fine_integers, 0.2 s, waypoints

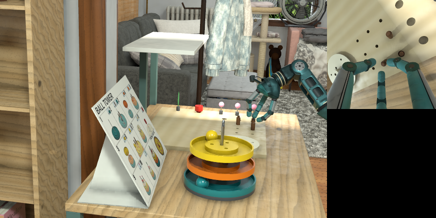R 420 -92 74, 39 10 -91, -82 -41 -40, 30, tips 0 -24 153, 20 12 152, -20 11 153. Base. Camera 431 1729 585, 18 -95 -27, -98 -20 3
42008,-9223,7401,-23759,15053,-4132,2980,0,-2358,15282,2004,1157,15247,-1981,1144,15250,0,0,0

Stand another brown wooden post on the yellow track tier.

42084,-9177,6393,-23859,15075,-4222,3022,0,-2357,15287,2017,1207,15259,-1994,1194,15263,-1,0,1
